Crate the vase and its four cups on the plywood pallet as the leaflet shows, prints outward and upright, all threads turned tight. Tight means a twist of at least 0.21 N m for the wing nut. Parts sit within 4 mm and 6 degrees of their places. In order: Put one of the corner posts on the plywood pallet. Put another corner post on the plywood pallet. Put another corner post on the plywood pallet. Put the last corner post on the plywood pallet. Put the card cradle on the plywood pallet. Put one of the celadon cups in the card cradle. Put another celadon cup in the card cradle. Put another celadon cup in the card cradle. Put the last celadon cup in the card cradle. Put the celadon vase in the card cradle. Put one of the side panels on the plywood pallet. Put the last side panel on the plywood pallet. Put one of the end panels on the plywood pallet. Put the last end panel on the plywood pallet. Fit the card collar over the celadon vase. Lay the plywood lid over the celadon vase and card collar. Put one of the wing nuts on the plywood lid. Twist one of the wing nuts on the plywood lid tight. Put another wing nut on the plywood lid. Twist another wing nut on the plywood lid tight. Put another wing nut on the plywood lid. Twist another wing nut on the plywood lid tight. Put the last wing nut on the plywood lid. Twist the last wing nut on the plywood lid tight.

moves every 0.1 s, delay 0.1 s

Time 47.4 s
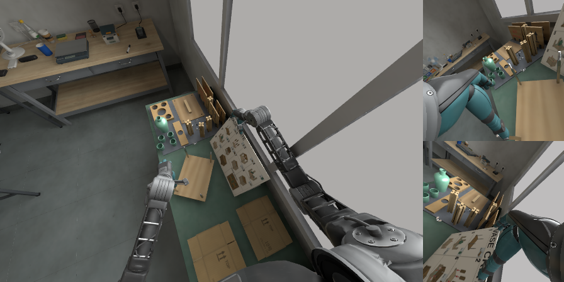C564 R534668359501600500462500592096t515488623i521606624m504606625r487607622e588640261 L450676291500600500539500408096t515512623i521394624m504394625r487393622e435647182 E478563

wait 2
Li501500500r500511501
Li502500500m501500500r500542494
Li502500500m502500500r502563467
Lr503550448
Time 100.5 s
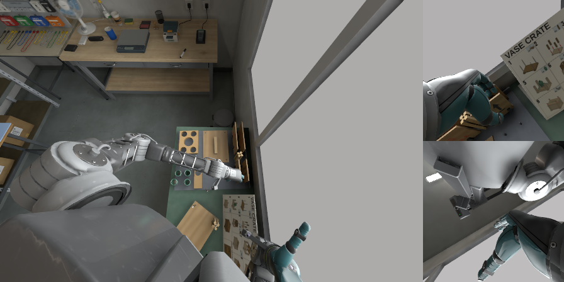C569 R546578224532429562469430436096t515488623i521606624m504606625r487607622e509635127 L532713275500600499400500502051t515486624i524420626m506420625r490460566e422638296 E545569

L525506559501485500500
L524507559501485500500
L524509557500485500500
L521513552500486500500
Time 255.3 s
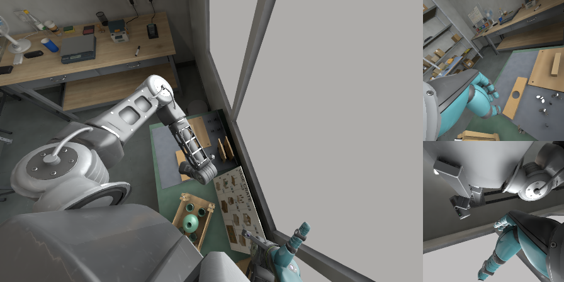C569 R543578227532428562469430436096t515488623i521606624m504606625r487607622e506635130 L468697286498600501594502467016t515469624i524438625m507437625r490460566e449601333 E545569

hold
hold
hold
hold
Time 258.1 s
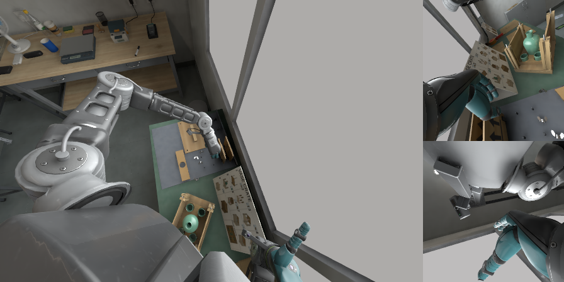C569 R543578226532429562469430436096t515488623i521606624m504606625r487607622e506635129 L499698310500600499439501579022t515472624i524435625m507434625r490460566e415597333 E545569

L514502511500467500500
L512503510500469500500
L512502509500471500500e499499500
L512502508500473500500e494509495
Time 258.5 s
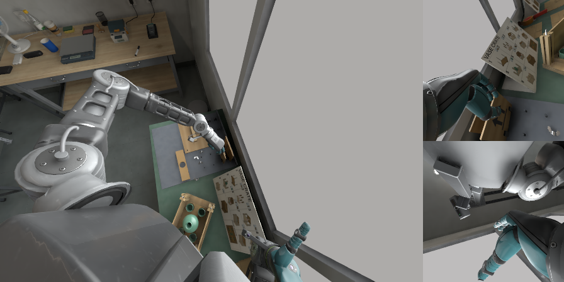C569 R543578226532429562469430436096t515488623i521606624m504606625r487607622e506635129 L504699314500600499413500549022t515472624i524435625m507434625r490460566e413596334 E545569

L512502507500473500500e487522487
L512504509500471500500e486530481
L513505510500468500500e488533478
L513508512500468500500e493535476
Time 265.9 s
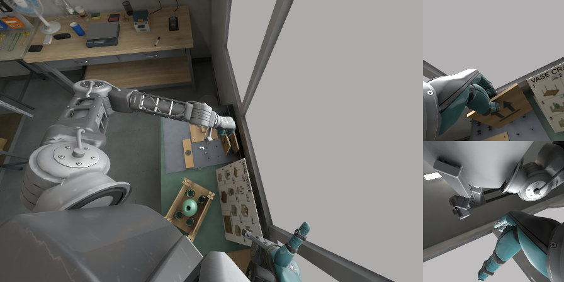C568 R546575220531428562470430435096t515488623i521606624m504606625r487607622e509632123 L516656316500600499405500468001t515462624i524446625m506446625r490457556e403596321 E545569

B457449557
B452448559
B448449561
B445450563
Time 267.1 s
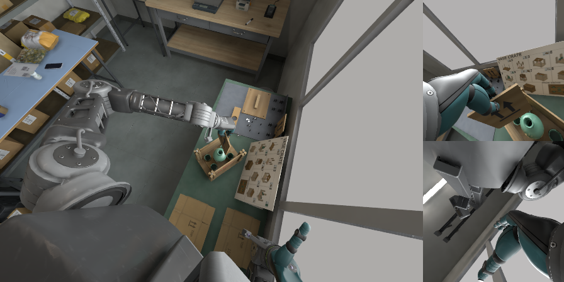C569 R545577222529429563472430434096t515488623i521606624m504606625r487607622e512633122 L512657316500600499406500465001t515462624i524446625m506446625r490457556e397597315 E545569

B461485538
B467488532
B474492525
B480495518
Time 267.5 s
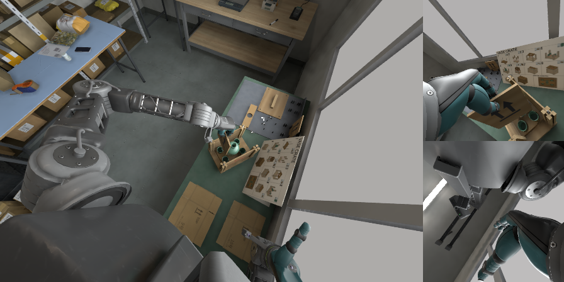C568 R544576224531429563470430435096t515488623i521606624m504606625r487607622e508633125 L514657318500600499406500467001t515462624i524446625m506446625r490457556e399597322 E545569

B488497511
hold
hold
hold
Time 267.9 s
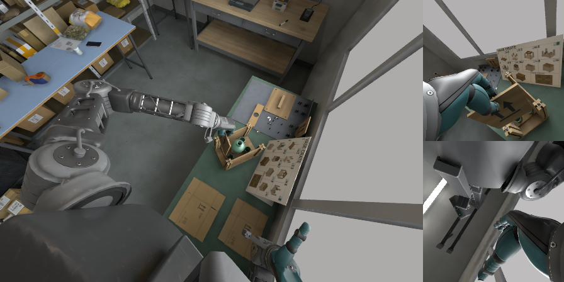C569 R544577224532429562469430436096t515488623i521606624m504606625r487607622e506634127 L515658319500600499405500469001t515462624i524446625m506446625r490457556e402598326 E545569

hold
hold
hold
L501501494500496500500
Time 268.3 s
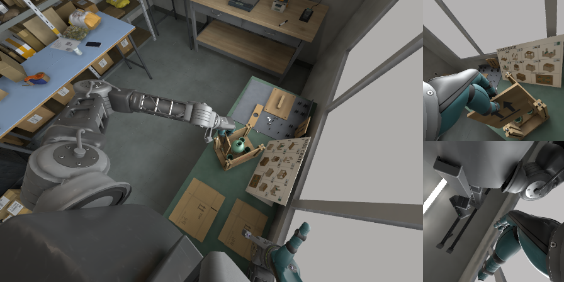C569 R544577224532429562469430436096t515488623i521606624m504606625r487607622e506634127 L515658319500600499405500469001t515462624i524446625m506446625r490457556e402598326 E545569

L502505488500492499500
L502515487499492499500
L501523491499494499500
L500522496500496500500
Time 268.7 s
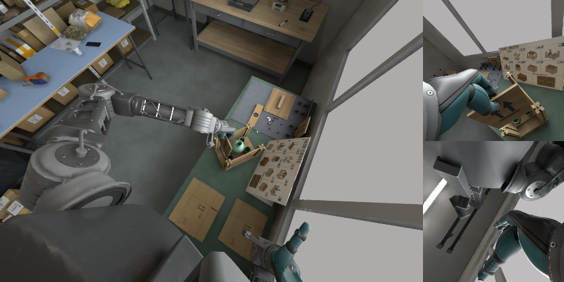C569 R544577224532429562469430436096t515488623i521606624m504606625r487607622e506634127 L516660315501600499408501461001t515462624i524446625m506446625r490457556e403602324 E545569

L500516498
hold
L500503501
hold
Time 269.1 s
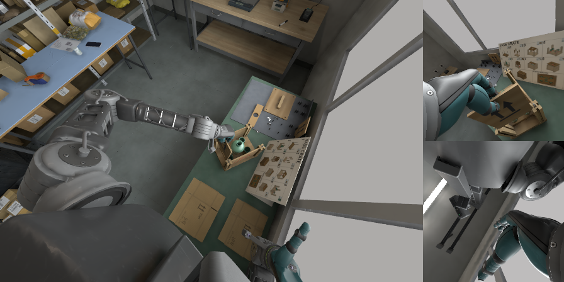C569 R544577224532429562469430436096t515488623i521606624m504606625r487607622e506634127 L516668314501600499409501458001t515462624i524446625m506446625r490457556e404605323 E545569

hold
hold
hold
hold
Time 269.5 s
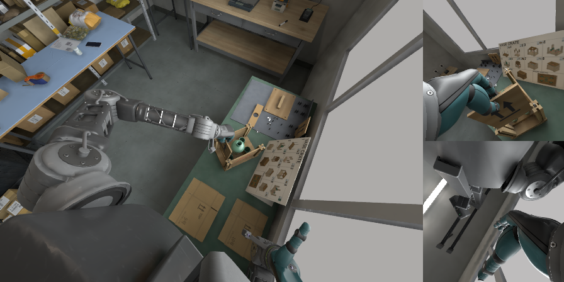C569 R544577224532429562469430436096t515488623i521606624m504606625r487607622e506634127 L516668314501600499409501458001t515462624i524446625m506446625r490457556e404605323 E545569

hold
hold
hold
L500499501
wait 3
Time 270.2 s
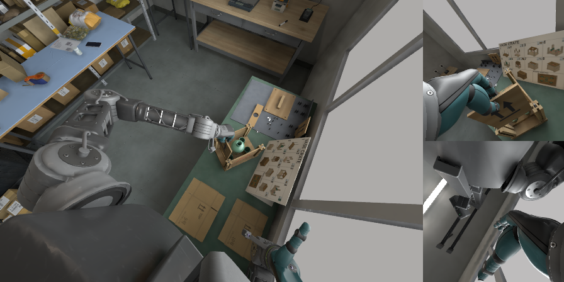C569 R544577224532429562469430436096t515488623i521606624m504606625r487607622e506634127 L516667315501600499409501458001t515462624i524446625m506446625r490457556e404605323 E545569

L501501498501500498500
L501502496502500497500
L501502496501500497500
hold
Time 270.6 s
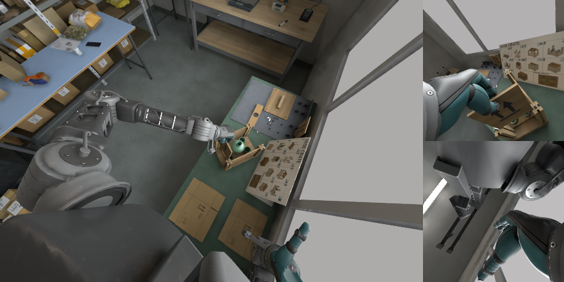C569 R544577224532429562469430436096t515488623i521606624m504606625r487607622e506634127 L516668313504600500409504458001t515462624i524446625m506446625r490457556e403606322 E545569

hold
hold
hold
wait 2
L499500500
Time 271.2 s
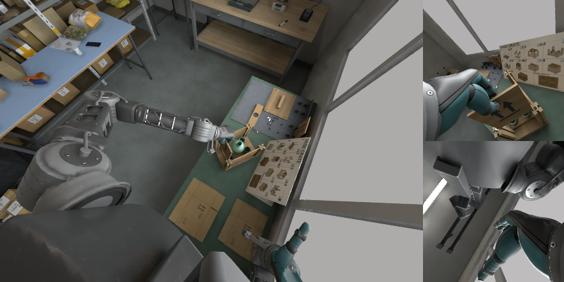C569 R544577224532429562469430436096t515488623i521606624m504606625r487607622e506634127 L516668314505600500409505458001t515462624i524446625m506446625r490457556e403606322 E545569

hold
L499501500
L500502500
L500504500
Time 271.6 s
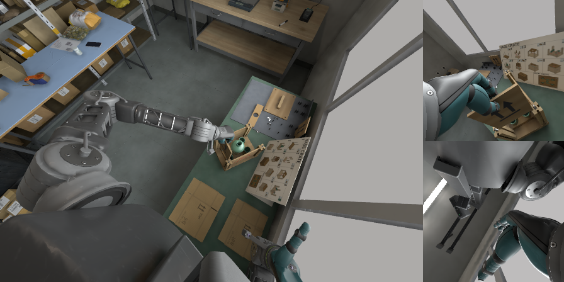C569 R544577224532429562469430436096t515488623i521606624m504606625r487607622e506634127 L516669314505600500409505458001t515462624i524446625m506446625r490457556e403606322 E545569

L500505500
L500506500
L500505500
hold
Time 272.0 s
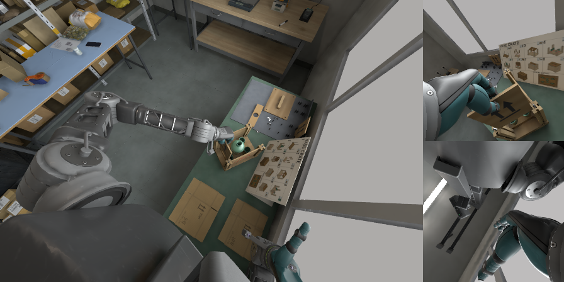C569 R544577224532429562469430436096t515488623i521606624m504606625r487607622e506634127 L516671314505600500409504458001t515462624i524446625m506446625r490457556e403607321 E545569

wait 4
L500500500
hold
hold
L500509500
L500521500
L500534499
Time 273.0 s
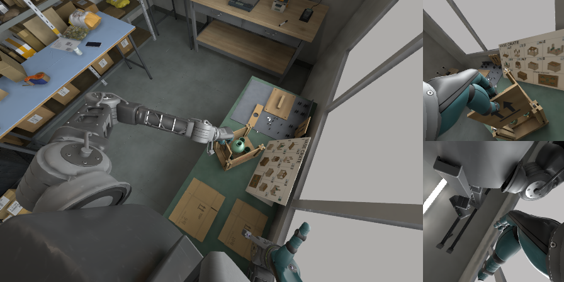C569 R544577224532429562469430436096t515488623i521606624m504606625r487607622e506634127 L516672314505600501409505458001t515462624i524446625m506446625r490457556e403607321 E545569

L500542499
L500547500e508518490
L500548500501500500500e509518490
L500546500
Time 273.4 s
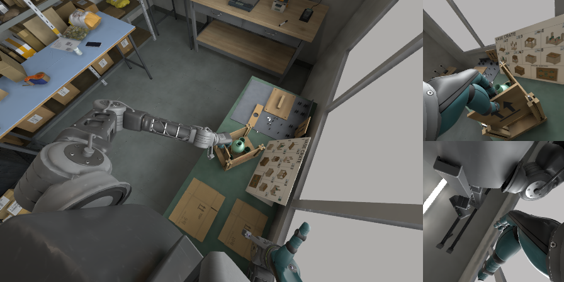C569 R544577224532429562469430436096t515488623i521606624m504606625r487607622e506634127 L516691313504600500409504458001t515462624i524446625m506446625r490457556e406616316 E545569

L500542499
L500533500
L500522500
L500513501
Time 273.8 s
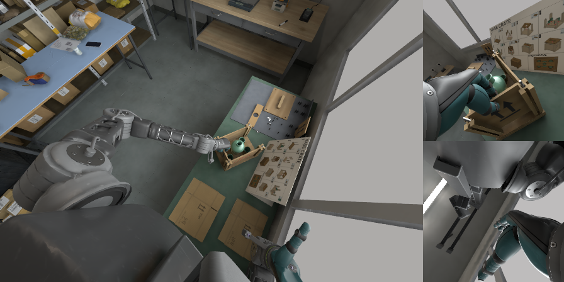C569 R544577224532429562469430436096t515488623i521606624m504606625r487607622e506634127 L516707313504600501409504459001t515462624i524446625m506446625r490457556e409622312 E545569

L500508500
hold
Lt501483493i498509496m499508496
hold
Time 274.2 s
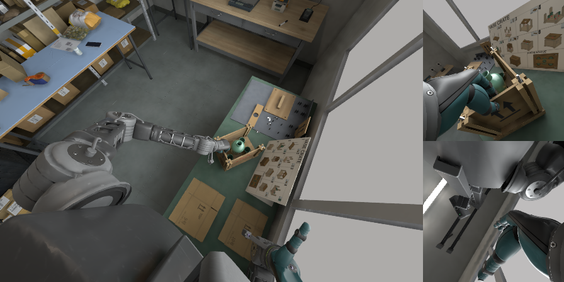C569 R544577224532429562469430436096t515488623i521606624m504606625r487607622e506634127 L516709313505600501409505458001t515462624i524446625m506446625r490457556e410623311 E545569

hold
L500501500
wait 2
Lt500491497i499504498m500504498
Lt500499500i500500501m500501500
Lt500502500i500498500m500498500
Lt500504500i500496500m500496500
Lt500506499i500493499m500492499r500501502
Lt500506500r500501505
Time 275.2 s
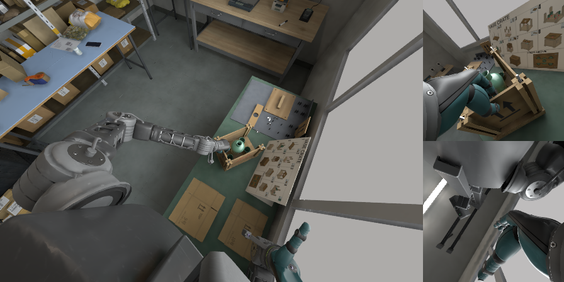C569 R544577224532429562469430436096t515488623i521606624m504606625r487607622e506634127 L516710313504600501409505458010t515466624i524441625m506441625r490458556e410623311 E545569

L500500500t500503500i500496500m500496500r500501506
Lr500501506
L500496500r500501505
L500490500r500501504
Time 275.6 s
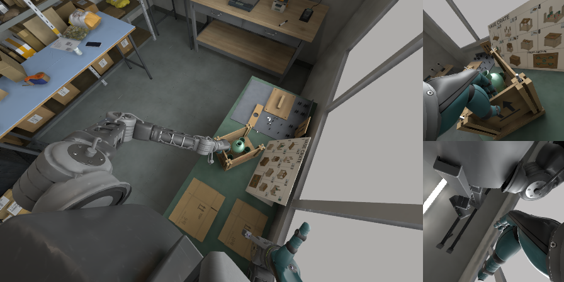C569 R544577224532429562469430436096t515488623i521606624m504606625r487607622e506634127 L516709313505600501409505458017t515469624i524438625m506437625r490459564e410623311 E545569

L500481501
L500472500
L500471500
L500477500
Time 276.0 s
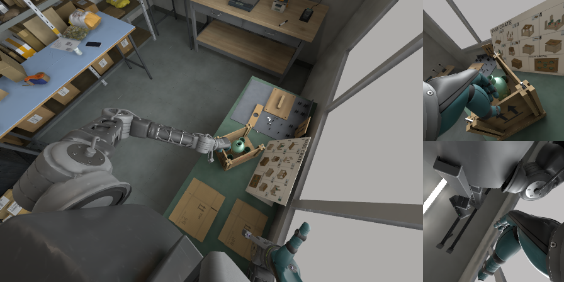C569 R544577224532429562469430436096t515488623i521606624m504606625r487607622e506634127 L516700313505600501409505458017t515469624i524438625m506437625r490460566e407619314 E545569

L500486500
hold
hold
hold
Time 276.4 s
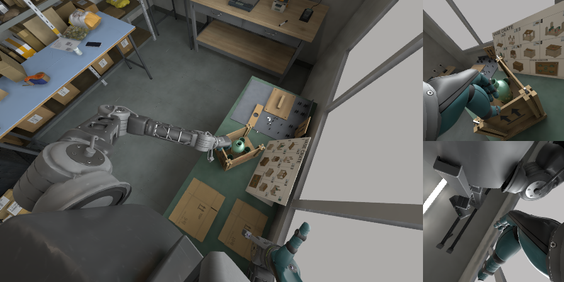C569 R544577224532429562469430436096t515488623i521606624m504606625r487607622e506634127 L516696313505600501409505458017t515469624i524438625m506437625r490460566e406617315 E545569

B502500499
B506501495
B513503489
B520506482
B528508476
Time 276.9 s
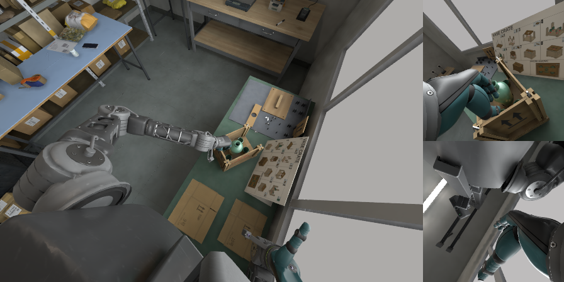C569 R549575227533429562468430436096t515488623i521606624m504606625r487607622e511632131 L523694317505600501409505460017t515469624i524438625m506437625r490460566e414615320 E545569

B534509471
B541512466
B546515461
B551518457
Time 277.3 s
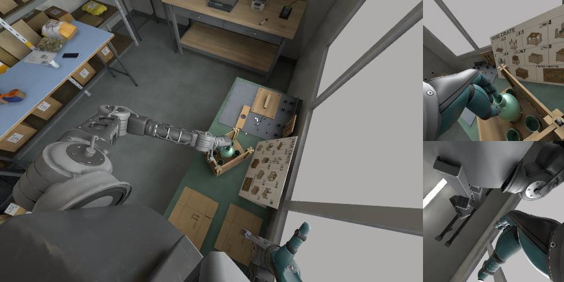C568 R548576229534429561467430437096t515488623i521606624m504606625r487607622e508632133 L523695319504600501408505461017t515469624i524438625m506437625r490460566e414616324 E545569

B555522453
B559526449
B562529446
B564532444
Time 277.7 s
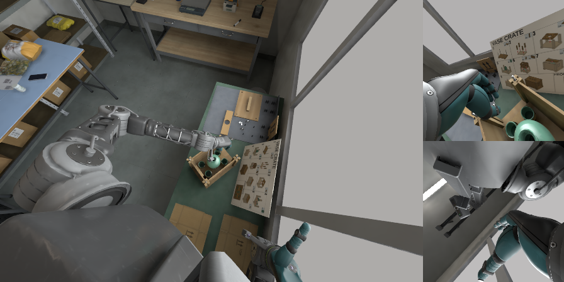C569 R547576228535429561466430437096t515488623i521606624m504606625r487607622e506633132 L524695319505600501407505462017t515469624i524438625m506437625r490460566e414617325 E545569

B565536443
B564540442
B563543442
B560545442
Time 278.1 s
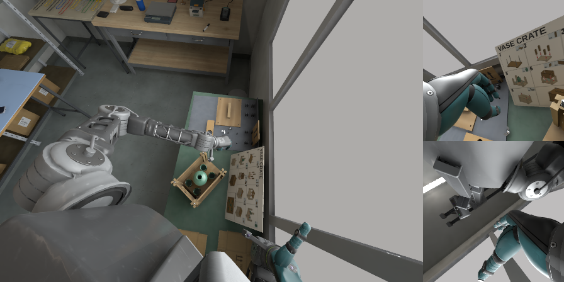C568 R543577228535429561466430437096t515488623i521606624m504606625r487607622e501634133 L519696319504600501407505462017t515469624i524438625m506437625r490460566e410617326 E545569

B557546443
B554547444
B549547447
B544546450
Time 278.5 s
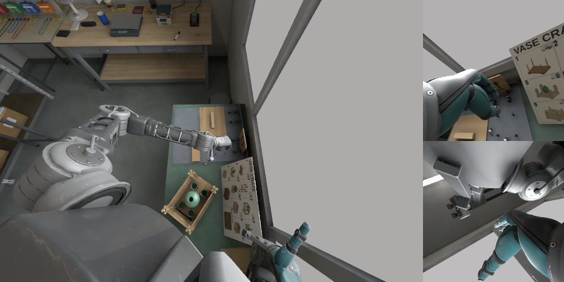C569 R547577228534429561466430437096t515488623i521606624m504606625r487607622e506634133 L523696319505600501408505462017t515469624i524438625m506437625r490460566e414617325 E545569

B539544454
B534541457
B529537462
B524533467
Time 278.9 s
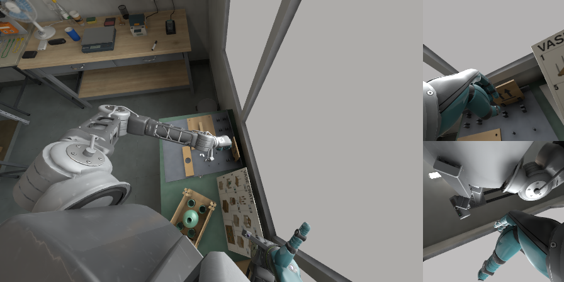C568 R545574229534429561467430437096t515488623i521606624m504606625r487607622e504631134 L521693320504600501408505462017t515469624i524438625m506437625r490460566e411614326 E545569

B520528472
B515522477
B510517483
B506511490
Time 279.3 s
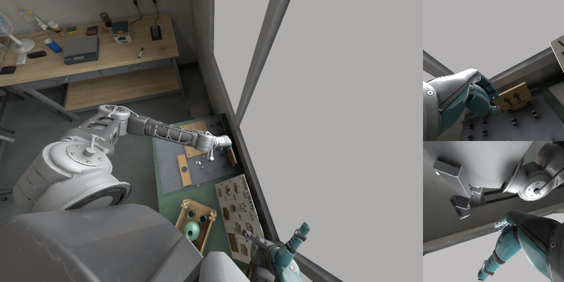C569 R546583225532429562468430436096t515488623i521606624m504606625r487607622e508640128 L519702315505600501409505459017t515469624i524438625m506437625r490460566e409624317 E545569

hold
hold
hold
hold
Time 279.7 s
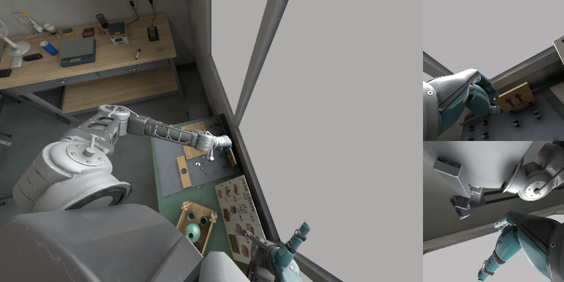C569 R543577225532429562469430436096t515488623i521606624m504606625r487607622e505634128 L515696315505600501409505458017t515469624i524438625m506437625r490460566e406617317 E545569

hold
hold
L510502499500502501500t500502500i500497500m500497500
L521505498499505502500
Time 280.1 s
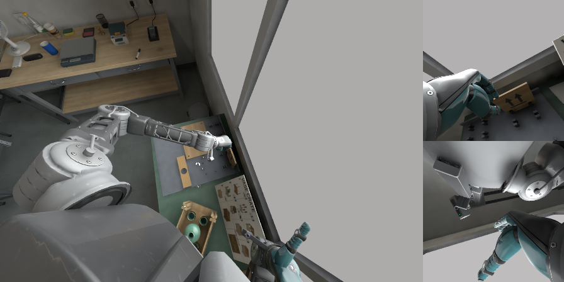C569 R543577225532429562469430436096t515488623i521606624m504606625r487607622e505634128 L516696315504600501409504459018t515470624i524437625m506437625r490460566e407618317 E545569

L532510496499507502500m500498500
L535515495499508503500
L526516496500506502500
L514514498500503501500
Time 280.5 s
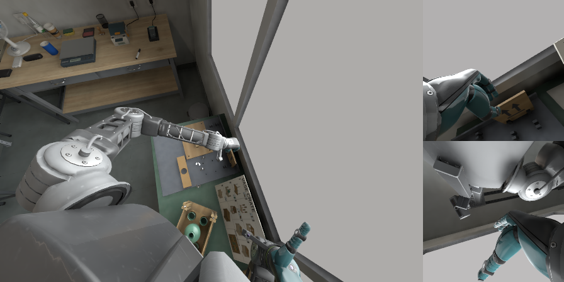C569 R543577225532428562469430436096t515488623i521606624m504606625r487607622e505634128 L529701313501600500405501469022t515471624i524435625m506435625r490460566e420622317 E545569

L502509499
L501504500
hold
hold
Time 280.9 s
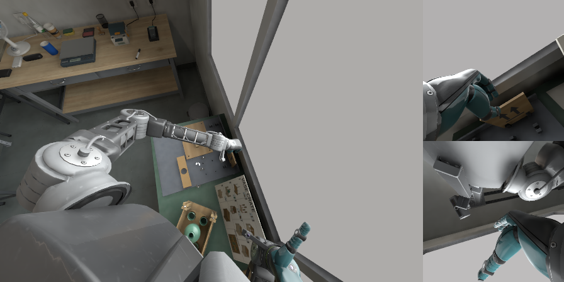C569 R543577225532429562469430436096t515488623i521606624m504606625r487607622e505634128 L530704313500600500405500469022t515471624i524435625m506435625r490460566e422623316 E545569

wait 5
L499500499
hold
hold
hold
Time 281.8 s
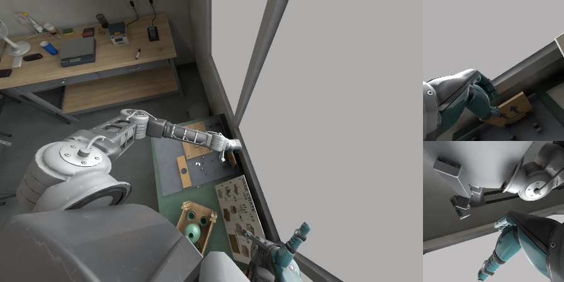C569 R543577225532429562469430436096t515488623i521606624m504606625r487607622e505634128 L530704313500600500405500469022t515471624i524435625m506435625r490460566e421623316 E545569

L500508500500501500500
L500515499
L500521499
L500521500
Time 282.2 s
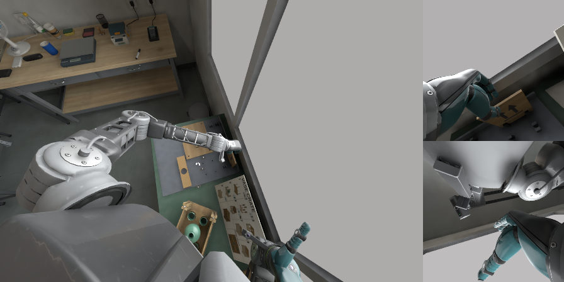C569 R543577225532429562469430436096t515488623i521606624m504606625r487607622e505634128 L529709312500600499405500470022t514471624i524435625m506435625r490460566e423625315 E545569

L500518500
L500514500
L500508500
hold
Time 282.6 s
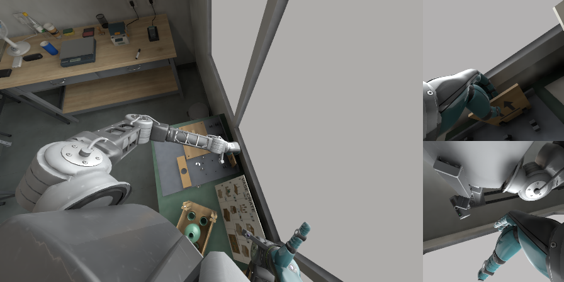C569 R543577225532429562469430436096t515488623i521606624m504606625r487607622e505634128 L529715312500600499405500470022t514471624i524435625m506435625r490460566e424627313 E545569

hold
Lt501496500i500504500m500504500
L500500500
Li500504500m500505500
Lt500497500i500504500m500505500
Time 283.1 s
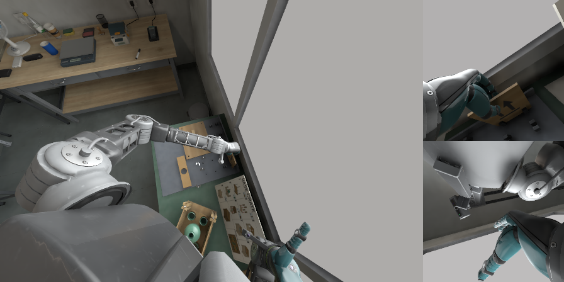C569 R543577225532429562469430436096t515488623i521606624m504606625r487607622e505634128 L529715312500600500405500470014t515468624i524439625m506439625r490460566e424627313 E545569

Li500504500m500505500
Lt500497500i500504500m500505500
Lt500497500i500504500m500505500
Li500504500m500505500
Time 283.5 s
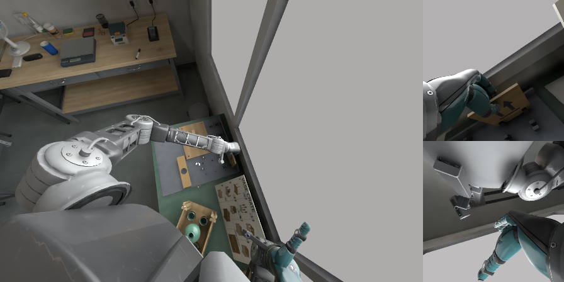C569 R543577225532429562469430436096t515488623i521606624m504606625r487607622e505634128 L529715312500600500405500470006t515465624i524443625m506445625r490460566e424627313 E545569

Li500505500m500503500
Lt500502500i500505500m500500499
Lt500496499i499501499m500503498
Lt501488496i498503498m500506497r500500498
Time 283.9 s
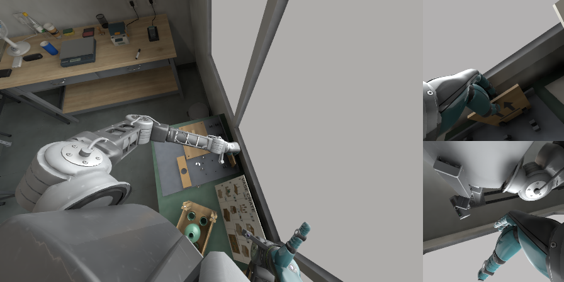C569 R543577225532429562469430436096t515488623i521606624m504606625r487607622e505634128 L530715312500600500405500470005t515466624i524447626m506446625r490460566e424627313 E545569

Lt502480493i498505497m499508496r500500497
Li498507497m499508496r500500497
Lm499509496r500500497
Lr500500497
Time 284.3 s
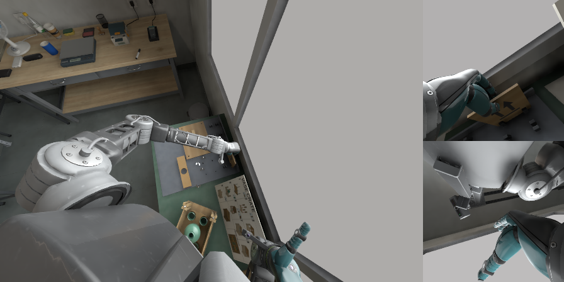C569 R543577225532429562469430436096t515488623i521606624m504606625r487607622e505634128 L529715312500600500405500470001t515463624i523447625m506447625r490460562e424627313 E545569

Lr500500497
Lr500500497
hold
L500498500r500499498
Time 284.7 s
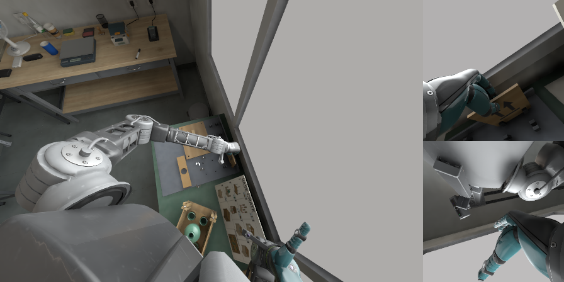C569 R543577225532429562469430436096t515488623i521606624m504606625r487607622e505634128 L530715312500600500405500470001t515463624i523447625m507447625r490460559e424627313 E545569

L500491500
L500481500
L500465500m499509495r500499498e493486514
L498453497500503500500
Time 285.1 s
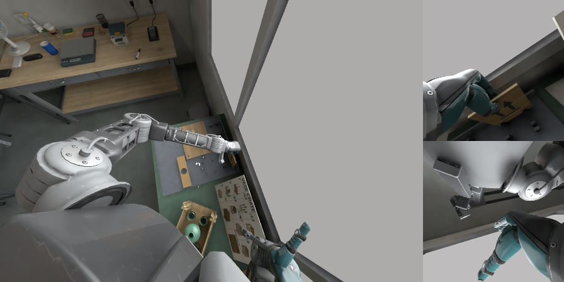C569 R543577225532429562469430436096t515488623i521606624m504606625r487607622e505634128 L530710312500600500405500470001t515463624i523447625m507447625r490459557e423626314 E545569

L491450486500512500500
L483455471500522501500
L477462461500529501500
L476467459499533500500
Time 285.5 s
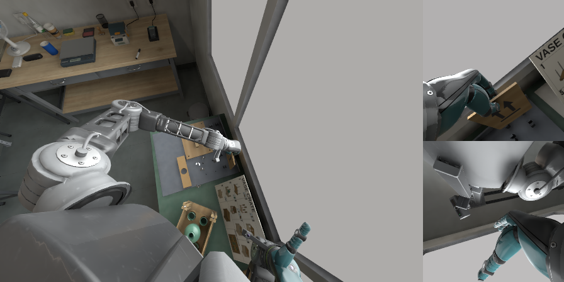C569 R543577225532429562469430436096t515488623i521606624m504606625r487607622e506634128 L524689303500600500400500496001t515463624i523447625m506448625r490458556e415613323 E545569

L475471458499534500500
L475473458499533500500
L475475457499533501500t501484494r500499500
L475476457500534501500
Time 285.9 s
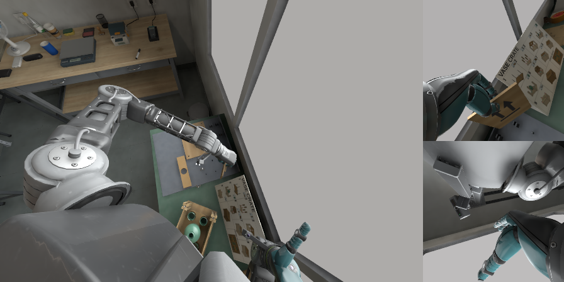C569 R543577225532429562469430436096t515488623i521606624m504606625r487607622e506634128 L513677285500600500409500542001t515463624i523447625m506448625r490458556e412603329 E545569

L475477457500534500500
L475478456499534500500
L475480457499534501500e513493507
L475481457500534501500e518497506
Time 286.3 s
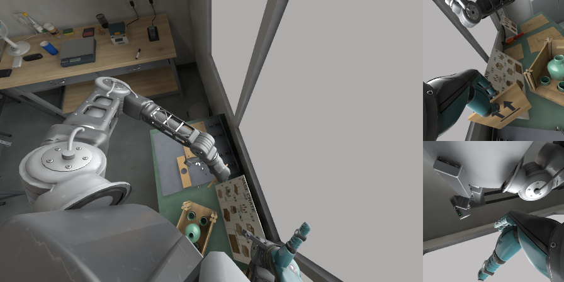C569 R543577225532429562469430436096t515488623i521606624m504606625r487607622e505634128 L503668268500600500439500579001t515463624i523447625m506448625r490457556e414599331 E545569

L475482457500533501500e522501504
L475483456500533501500e526506503
L476484457500533500500t500484494i499506497m499509495e532508501
L475486457500534500500
